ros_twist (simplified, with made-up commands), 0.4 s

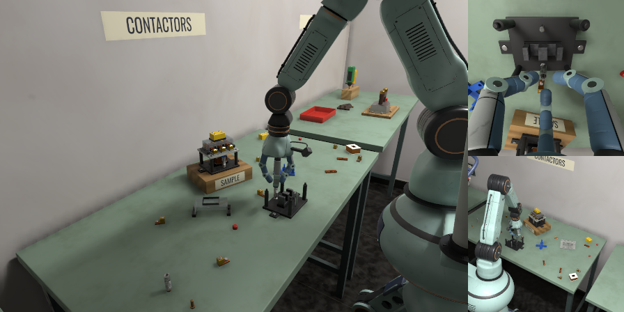R 366 98 78, 1 2 -100, 52 85 2, 23, tips 0 -20 146, 17 10 146, -17 10 146. Base. Camera 3 807 512, 54 -74 -41, -81 -58 -3

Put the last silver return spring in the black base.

twist: {linear: {x: 0.015, y: 0.213, z: 0.075}, angular: {x: 0.00, y: -0.01, z: 0.14}}
gripper: {position: 0.024}
thumb: {thumb_x: 0.000, thumb_y: 0.000, thumb_z: 0.000}
index: {index_x: 0.000, index_y: 0.000, index_z: 0.000}
middle: {middle_x: 0.000, middle_y: 0.000, middle_z: 0.000}
cmd_vel: {linear: {x: 0.000, y: 0.000}, angular: {z: 0.000}}
